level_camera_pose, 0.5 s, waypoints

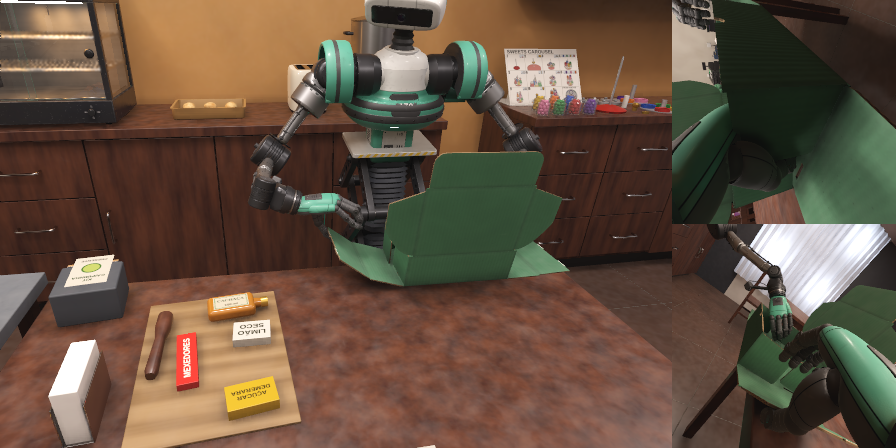R 29 485 977, 54 84 5, 83 -55 9, 59, tips 15 9 124, 21 83 126, 4 83 125, -13 84 122, -27 82 111. L 398 555 962, 9 73 -67, 99 0 13, 0, tips 16 -42 123, 21 -55 126, 4 -52 125, -13 -50 121, -28 -49 109. Base. Camera 1331, 1 44 90, 100 -2 0
R507621494554584505583445509059t500500500i500500500m500500500r500500500l500500500 L599639490509573433599500513000t500500500i500500500m500500500r500500500l500500500 B500500500

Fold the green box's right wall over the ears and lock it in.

R531603493553585505584447509056t500502500r500501500l499503498 L600641490509574433599500513000t504470483i498520491m501509496r501503499l501500499
